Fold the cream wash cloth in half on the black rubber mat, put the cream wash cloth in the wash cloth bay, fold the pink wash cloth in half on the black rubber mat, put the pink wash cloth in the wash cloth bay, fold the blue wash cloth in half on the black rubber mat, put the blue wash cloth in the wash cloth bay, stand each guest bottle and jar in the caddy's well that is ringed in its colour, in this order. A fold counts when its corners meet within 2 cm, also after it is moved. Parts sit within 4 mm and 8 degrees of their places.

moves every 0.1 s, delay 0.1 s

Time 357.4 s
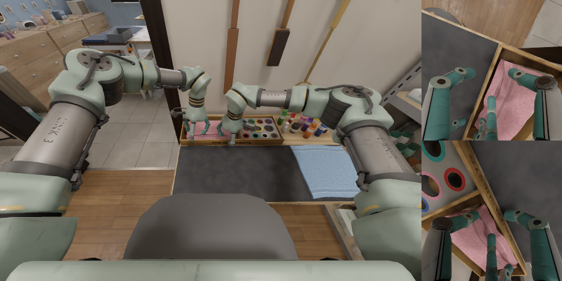C548 R523621365495599515420505440052t500466646i529517647m471517647e586550322 L483615364487599489422497563067t500541647i536479647m464479647e440534325 E500549

R503500503499488507500 L500512498
R502501502498491507500 L499512499
R502501501497494507500 L500512499
R501501501497497507500 L499511499
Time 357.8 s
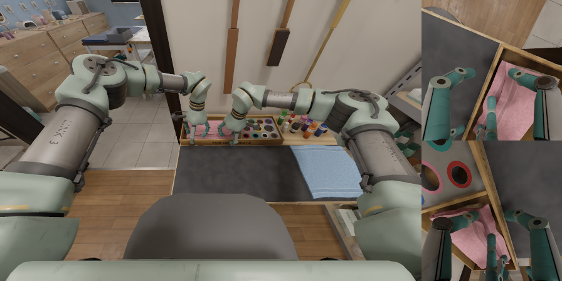C548 R523622366486598512427498431052t500466646i529517647m471517647e590553320 L483619364487599489422496562067t500541647i536479647m464479647e440536326 E500549

R501501500496499507500 L500510499
R501502500496500507500 L499509499
R501501500496500507500 L499508499
R501502499496500506500 L499507499
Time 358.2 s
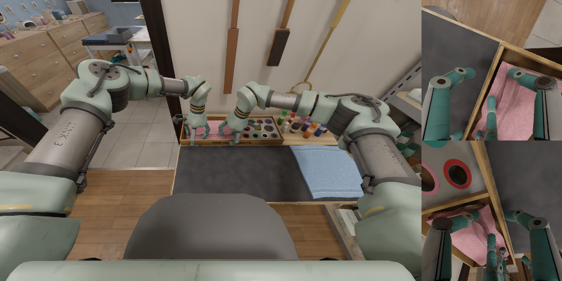C548 R524623367478597508428489431052t500466646i529517647m471517647e592555319 L483623364487599489422496563067t500541647i536479647m464479647e441539326 E500549

R501502499497499506500 L500506499
R500501499497499505500 L500505499
R500501499497500505500 L500504498
R500500498498502504500 L499502498500499499500
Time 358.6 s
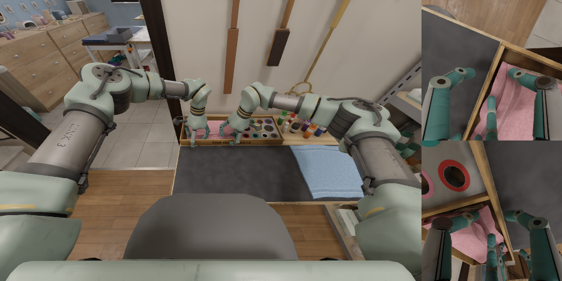C548 R524623367472596504430482431052t500466646i529517647m471517647e593558318 L483625364487599489422496563067t500541647i536479647m464479647e441540326 E500549

R499500497499505503500t500500501 L499501498499497499500
R499499496500507502500 L499500498499495499500t500501500m499500499
R498499495500508501500 L500500497499494499500
R498499495500508501500 L500500497499495499500
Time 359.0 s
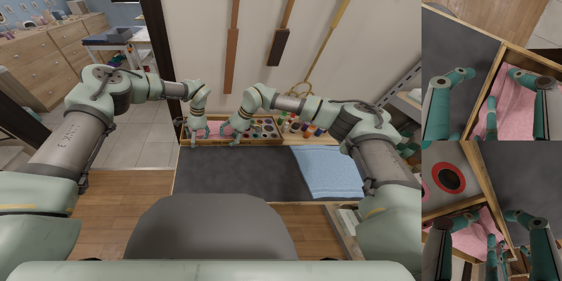C548 R524623366470595505426480436051t500466647i529517647m471516647e595559317 L483625364488599488420498559067t500542647i536479647m464479646e441541327 E500549

R498499495500508501500 L499500497499495498500
R498499496500508501500 L499500498498495497500
R499499496500508501500 L499500498498494497500m498500501
R499499496500507501500t500500499 L499500498498495496500
